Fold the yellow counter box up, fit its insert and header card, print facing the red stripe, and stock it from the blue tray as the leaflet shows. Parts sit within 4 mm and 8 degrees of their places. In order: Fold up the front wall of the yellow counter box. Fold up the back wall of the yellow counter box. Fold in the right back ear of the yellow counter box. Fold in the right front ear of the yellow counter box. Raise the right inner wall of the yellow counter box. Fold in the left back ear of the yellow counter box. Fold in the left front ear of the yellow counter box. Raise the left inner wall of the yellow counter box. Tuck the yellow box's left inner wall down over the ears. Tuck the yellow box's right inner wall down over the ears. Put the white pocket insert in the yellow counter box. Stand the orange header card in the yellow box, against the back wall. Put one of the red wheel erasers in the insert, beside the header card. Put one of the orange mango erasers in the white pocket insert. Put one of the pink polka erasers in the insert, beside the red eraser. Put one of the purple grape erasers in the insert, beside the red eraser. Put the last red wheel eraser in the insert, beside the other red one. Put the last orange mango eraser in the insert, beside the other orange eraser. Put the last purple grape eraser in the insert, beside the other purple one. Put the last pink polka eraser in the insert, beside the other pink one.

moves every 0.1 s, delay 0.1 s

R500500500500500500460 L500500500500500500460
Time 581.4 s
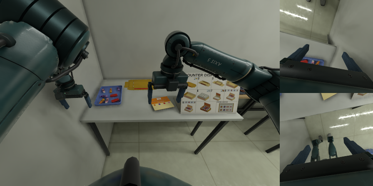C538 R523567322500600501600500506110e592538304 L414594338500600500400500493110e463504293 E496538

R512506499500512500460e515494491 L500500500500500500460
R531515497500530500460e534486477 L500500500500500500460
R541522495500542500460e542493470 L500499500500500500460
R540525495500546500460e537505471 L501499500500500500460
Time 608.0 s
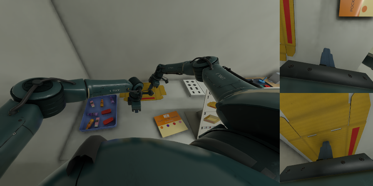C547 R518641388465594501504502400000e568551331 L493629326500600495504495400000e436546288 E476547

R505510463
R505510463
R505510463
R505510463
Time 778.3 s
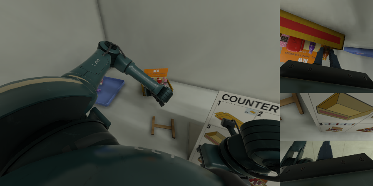C544 R550595262500600500598500483000e614531223 L511602370474547584405500470021e465538348 E542544

hold
L500500500
hold
L500501500
L500504499502500500500
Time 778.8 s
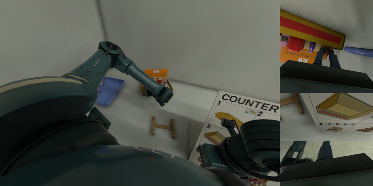C544 R550595262500600500598500483000e614531223 L510602370474547584405500470021e465538348 E542544

L500506498504500500515
L500504498503500500509
hold
hold
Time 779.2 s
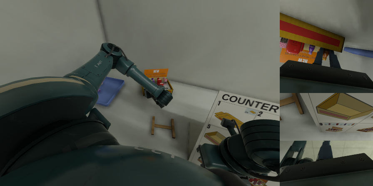C544 R550595262500600500598500483000e614531223 L510604369474544586405501470021e466540348 E542544

hold
hold
hold
hold
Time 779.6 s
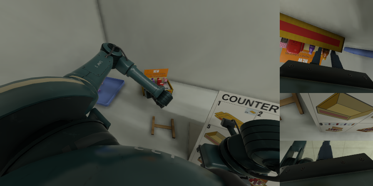C544 R550595262500600500598500483000e614531223 L510604369474544586405501470030e466540348 E542544

L502496496e504495501
L505486485e513482498
L500479480498499497500e510472497
L481480487495496491500e479473500
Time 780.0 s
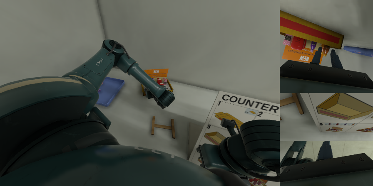C544 R550595262500600500598500483000e614531224 L511599364474545585405503470030e469533347 E542544

L460487498491493485504e442484501
L445495506487491482500
L439500510485490482500
L436502510485491484500
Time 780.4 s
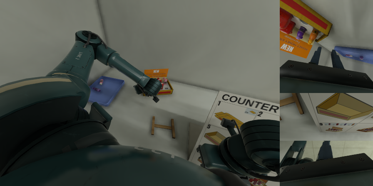C544 R550595262500600500598500483000e614531223 L491596365478565572412518456034e437530345 E542544

L435503509486491487500
L434503509487491488500
L432504510487490488500
L430505510486489489500
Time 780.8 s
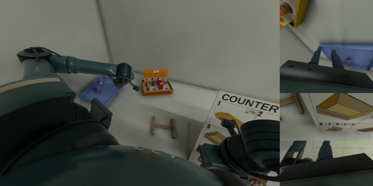C544 R550595262500600500598500483000e614531223 L464597369484582554423524441034e400543322 E542544

L430505509485488490500
L432506508484487489500
L434509506482485489500
L438514504477483488500e495506487
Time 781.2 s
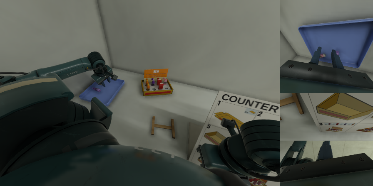C544 R550595262500600500598500483000e614531223 L439599373490594534438521425034e390551306 E542544

L446518503474483488500e502503503
L466519502480489492500
L485516500489496496500
L495509499495499499500
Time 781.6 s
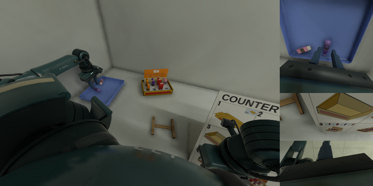C544 R550595262500600500598500483000e614531223 L420607374501600501455501410034e389552305 E542544

hold
hold
L501502501
L502513502
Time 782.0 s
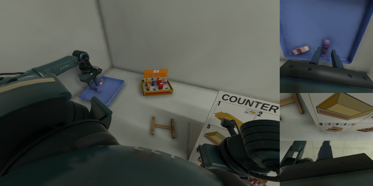C544 R550595262500600500598500483000e614531224 L420608374501600500456500410034e390552305 E542544

L502523503
L501520503
L501511501500501500476
hold
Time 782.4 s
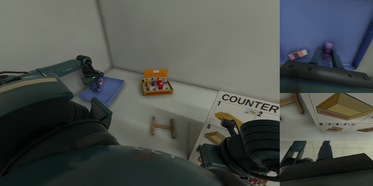C544 R550595262500600500598500483000e614531223 L420615375500600499455499410033e390551307 E542544

hold
hold
hold
hold
L502499499500501500500
